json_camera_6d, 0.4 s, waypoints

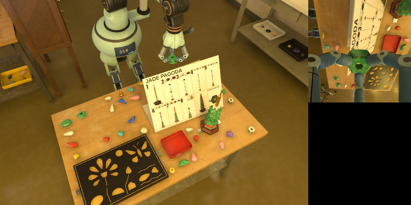R 81 -193 988, 2 61 79, 3 79 -61, 27, tips 0 -23 132, 19 10 132, -19 10 132. Base. Camera 1029, -2 -61 -79
{"arm": {"position": [0.081, -0.193, 0.988], "rotation": [0.999, -0.036, 0.005, 0.031, 0.789, -0.614], "gripper": 0.027, "thumb": [0.000, -0.023, 0.132], "index": [0.019, 0.010, 0.132], "middle": [-0.019, 0.010, 0.132]}, "base": [0.000, 0.000, 0.000]}

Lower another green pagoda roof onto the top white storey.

{"arm": {"position": [0.082, -0.193, 0.988], "rotation": [0.999, -0.037, 0.005, 0.032, 0.787, -0.616], "gripper": 0.013, "thumb": [0.000, -0.019, 0.131], "index": [0.013, 0.007, 0.129], "middle": [-0.013, 0.007, 0.128]}, "base": [0.010, 0.008, 0.000]}
